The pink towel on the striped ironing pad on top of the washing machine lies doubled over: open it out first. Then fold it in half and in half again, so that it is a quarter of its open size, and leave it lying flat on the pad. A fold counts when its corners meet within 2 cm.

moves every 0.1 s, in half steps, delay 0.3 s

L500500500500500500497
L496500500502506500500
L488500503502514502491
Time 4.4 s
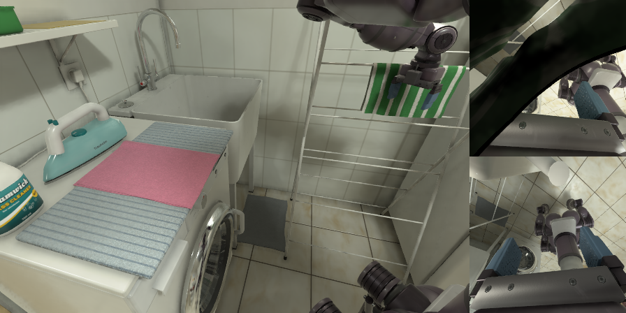C535 R703551353499600500550500413094e749498279 L640575425499600500550501413094e557503427

L480500504504524502500
L474502504506530503491
L470502505506536503500
L468502505506538503494
L466500505508538503500
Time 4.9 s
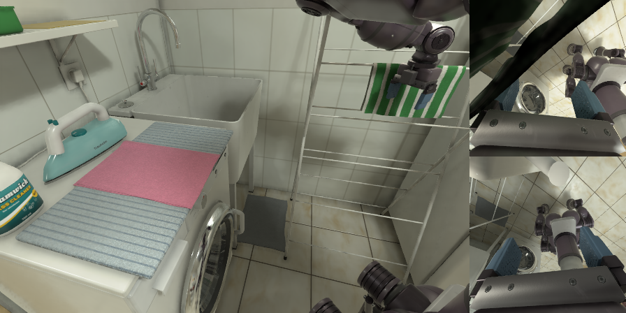C535 R703551353499600500550500413094e749498279 L637575425498600503538503408079e556499427

L468500505508538503494
L468500505506538503500
L468502505506536503493
L468500505506536503500
L470500503506538503494
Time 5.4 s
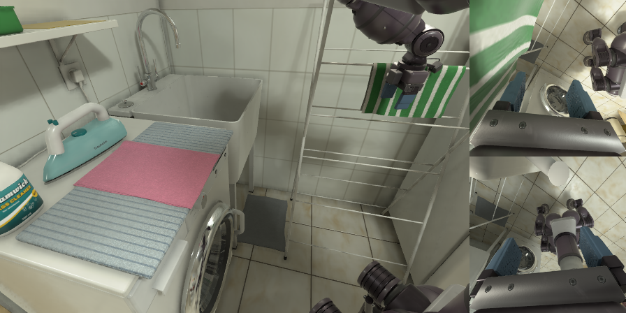C535 R703551353499600500550500413094e749498279 L628575427497599510504510401066e556485425

L470500505508538503500
L468502503508538503494
L468502503506538503500
L470500503506538503500
L468502503507536505500
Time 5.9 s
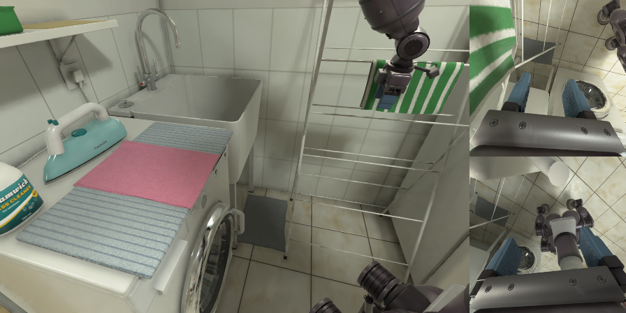C535 R703551353499600500550500413094e749498279 L620576428499598517470516406047e567463423

L468502503505536508500
L468502501505536510500
L468502501505536510500
L468502501505538510500
L468502501505536512500
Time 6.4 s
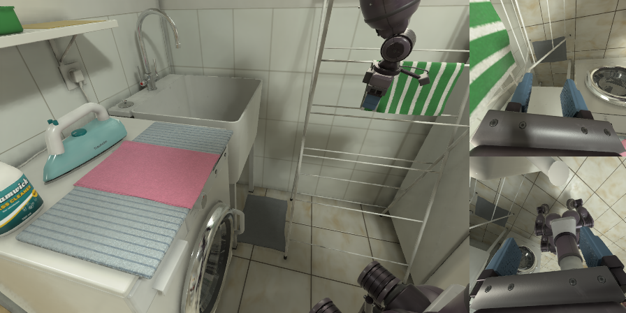C535 R703551353499600500550500413094e749498279 L612576429501597522439518423047e574453421

L468504499505536512500
L468504499505536510500
L468504499505536510500
L468502499505536512500
L468502499505536512500
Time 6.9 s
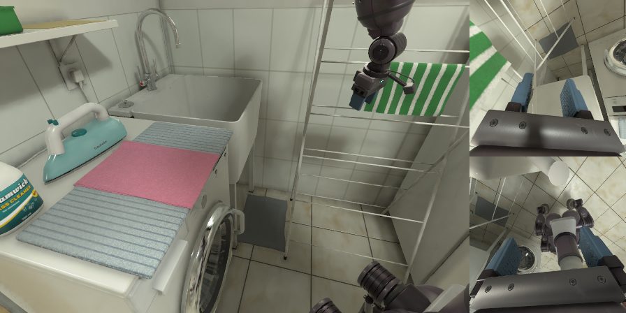C535 R703551353499600500550500413094e749498279 L603577429500596527415514449047e576450419

L468502499505536512500
L468504497505538510500
L468504497505538510500
L468502497505536510500
L470500497505536512500
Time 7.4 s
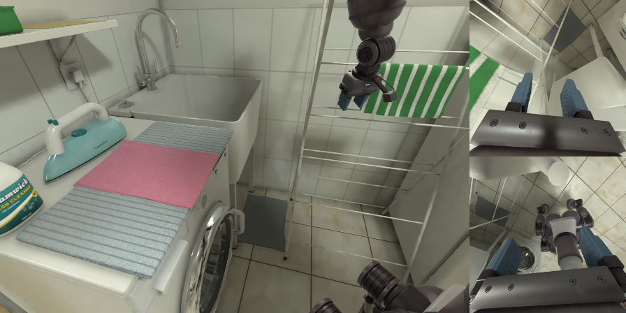C535 R703551353499600500550500413094e749498279 L595577428500595531402506480047e576449419

L469500495505536512500
L465502495505536510500
L459502494503536510500
L453500492499536512500
L451500488497536512500
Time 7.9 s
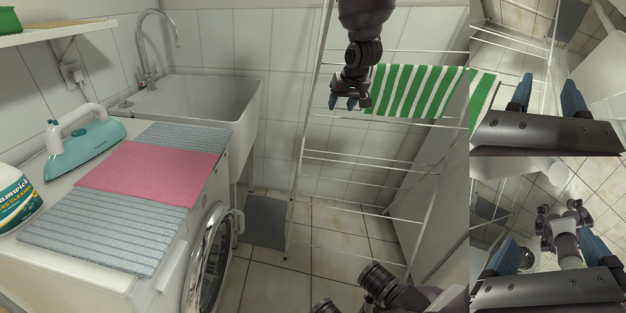C535 R703551353499600500550500413094e749498279 L586578427502594535401496514047e576449418

L451500486497536512500
L451500486499536512500
L449498487499536512500
L450498484499536512500
L450498484497536512500
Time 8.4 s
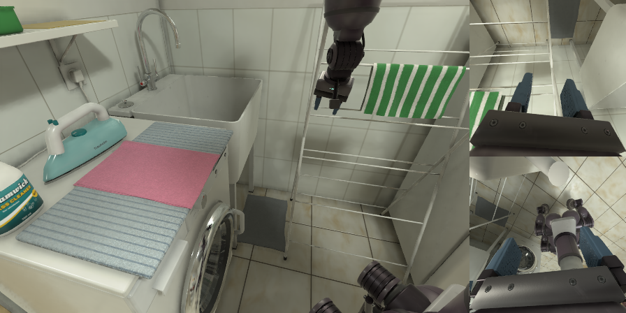C535 R703551353499600500550500413094e749498279 L574578425503594533413487547047e574448418

L450498484497536514500
L450498484499536514500
L450498482499536512500
L452498480497536512500
L442500475495536511500
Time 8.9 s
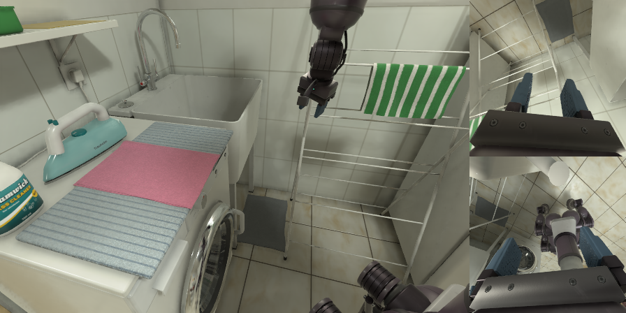C535 R703551353499600500550500413094e749498279 L560577421503595531435478573047e574448418

L427500467493536509500e489520509
L414500458491534509500
L411500452489534509500
L411500450487536507500
L409500448487536507500
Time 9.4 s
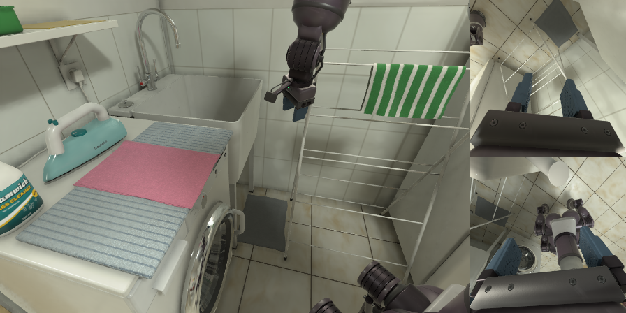C535 R703551353499600500550500413094e749498279 L544577413503597525465477591047e572452419

L411502446489536507500
L414504442489534509500
L418504437489530507500
L419502431490524505500
L419504423492518503500
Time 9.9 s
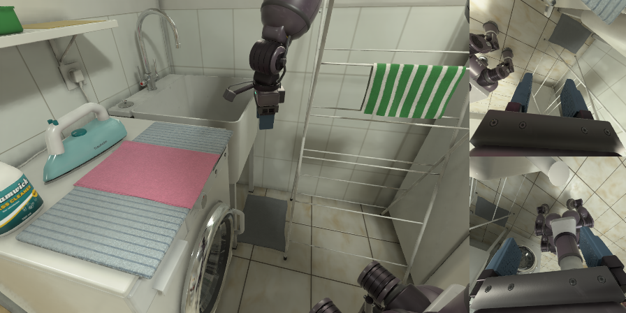C535 R703551353499600500550500413094e749498279 L520577399502599514498486599047e563460421

L422506419494514503500
L426506416494512503500
L428506414492512501500
L428508412492512501500
L428510412494512503500
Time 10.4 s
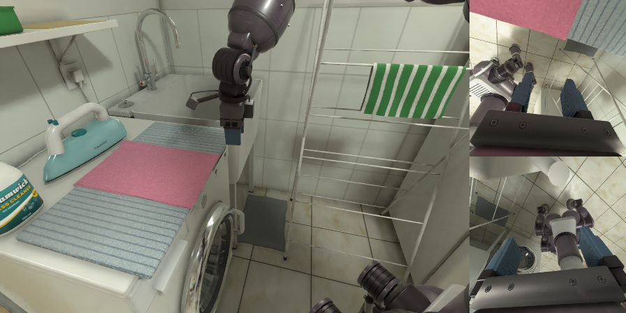C535 R703551353499600500550500413094e749498279 L499578380501600506518494598047e549472418

L436518413496508502500
L446528419498504500500e442560455
L460532431e454556462
L474528452
L485518471
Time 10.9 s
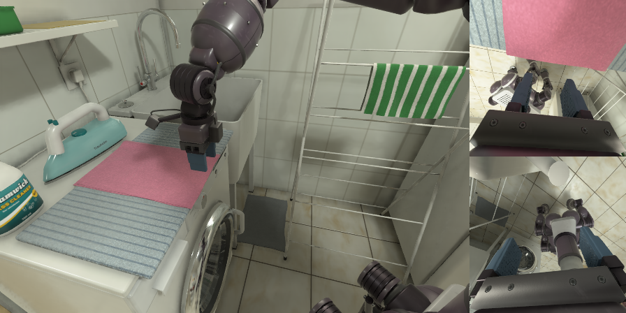C535 R703551353499600500550500413094e749498279 L481582357500600500527500596047e532485409

hold
hold
hold
L500500500
L498506500
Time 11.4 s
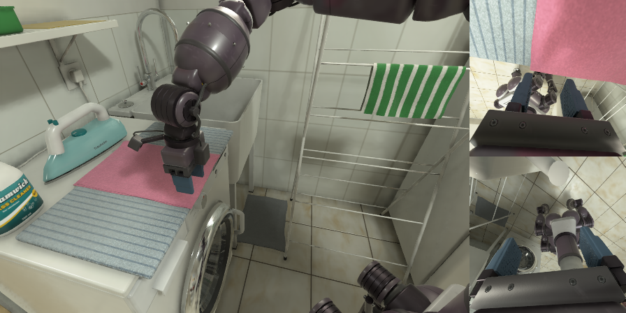C535 R703551353499600500550500413094e749498279 L476587347500600500527500596047e524494402

L488524501
L478544502498502500500
L482548500
L490542499
L498532500
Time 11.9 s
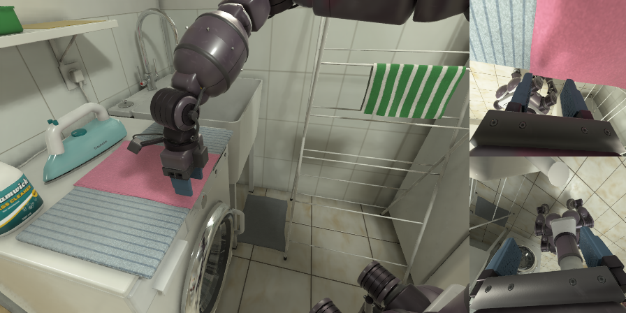C535 R703551353499600500550500413094e749498279 L474590347500600500527500596047e524495401

L500524500
L500512500
L500510500500500500497
L500510500500500500496
L500510500500498500508
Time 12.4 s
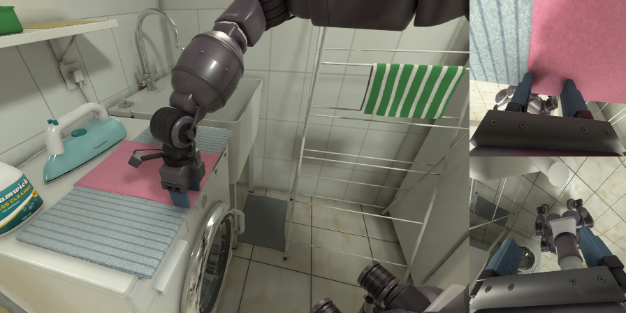C535 R703551353499600500550500413094e749498279 L472598348500600500528500596047e521501398

hold
L500510500498500500500
hold
L500510500
hold
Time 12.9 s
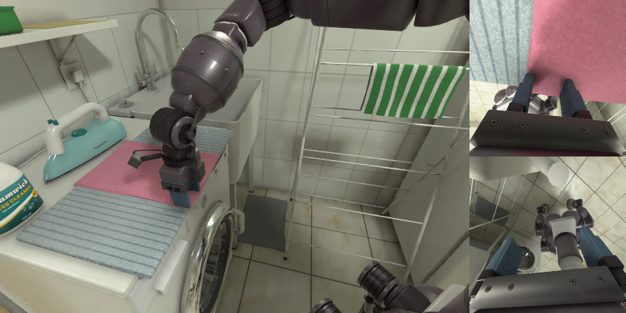C535 R703551353499600500550500413094e749498279 L472598347500600500528500596045e521502398

L500510500500500500493
L500508500
L500504500498500500490
L500504500498500500490
L500504500498500500490
L500504500500500500492
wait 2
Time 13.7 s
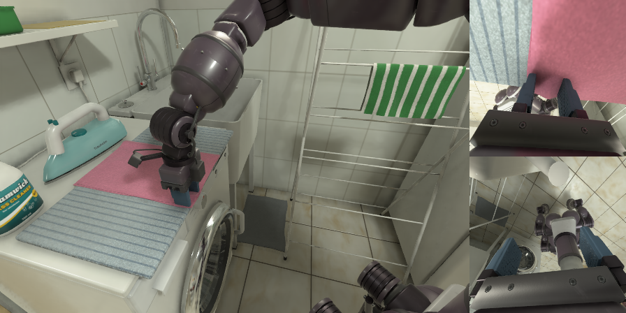C535 R703551353499600500550500413094e749498279 L472598348500600500528500596035e521501398

L502504500498500500494
hold
L500504500500500500497
hold
hold
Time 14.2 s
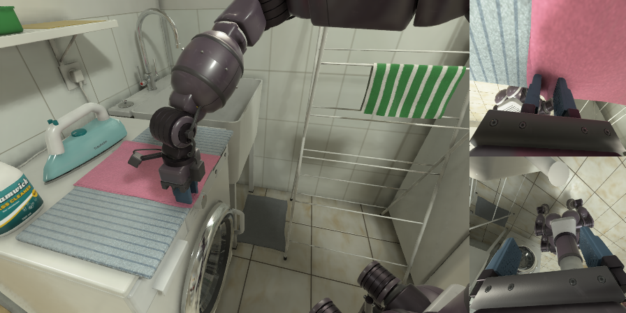C535 R703551353499600500550500413094e749498279 L472598348500600500528500596022e521501398

L502504500500500500494
hold
L502504500498500500497
hold
L500504500500500500487
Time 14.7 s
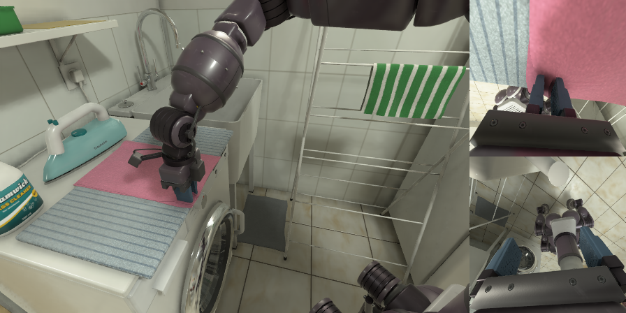C535 R703551353499600500550500413094e749498279 L472598348500600500528500596014e521501398

hold
L502502500
hold
L502500500
L502496500
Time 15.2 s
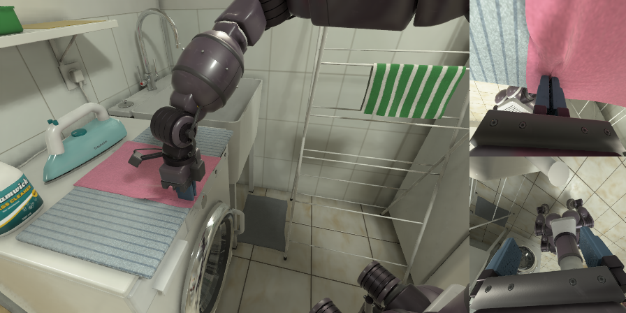C535 R703551353499600500550500413094e749498279 L472598348499600500528500596002e521501398

L500494500
L500486504
L503474508
L503466512
L503464514
L503472512
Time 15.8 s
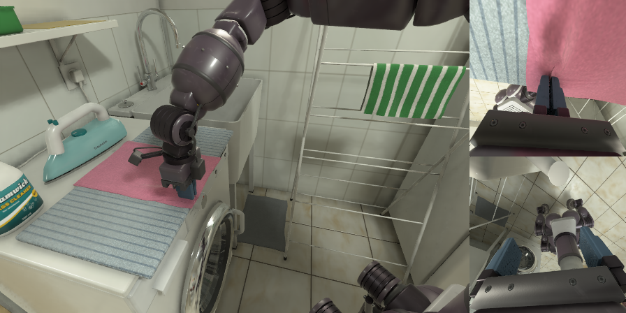C535 R703551353499600500550500413094e749498279 L472597348500600500528500596002e522500399

hold
hold
hold
hold
L506482520502500500500
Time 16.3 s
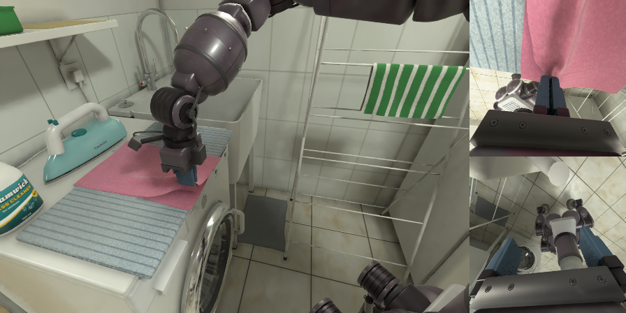C535 R703551353499600500550500413094e749498279 L473590351500600500528500596002e524495402

L512460541
L518442561504500498500
L520436570506500497500
L523440580506500497500
L526450586506500497500
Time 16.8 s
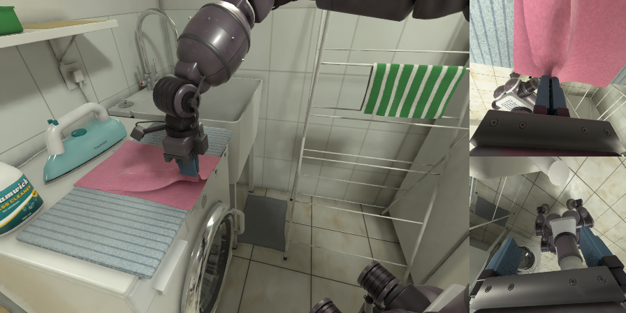C535 R703551353499600500550500413094e749498279 L475584357500600501528499596002e527492405

L529470596508500497500
L527488600508500497500
L527510598508500497500
L526526592
L526540586506500499500
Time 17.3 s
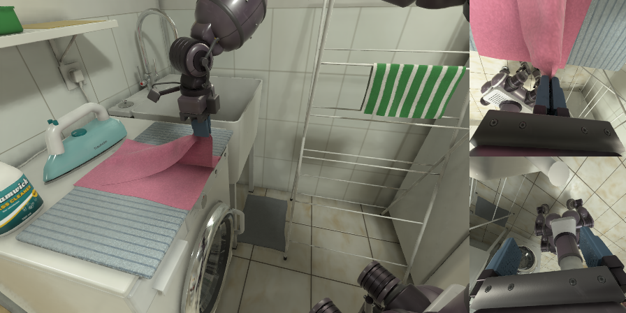C535 R703551353499600500550500413094e749498279 L482572379502600507528493596002e540478414

L524548582506500499500
L521552578
L521554576504500498500
L523554576
L523552576504500500500
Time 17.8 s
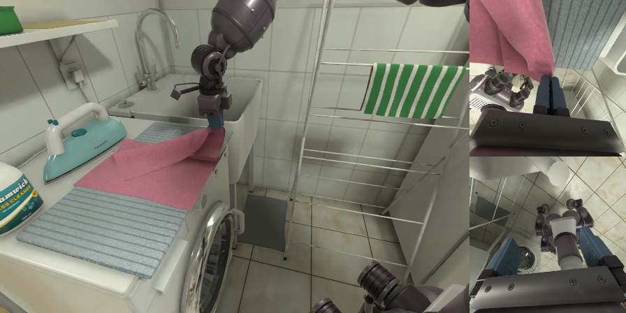C535 R703551353499600500550500413094e749498279 L488581403503599511527488595002e546475417

L520542570506502499500
L518532563
L515522555
L517516555502500500500
L515512549
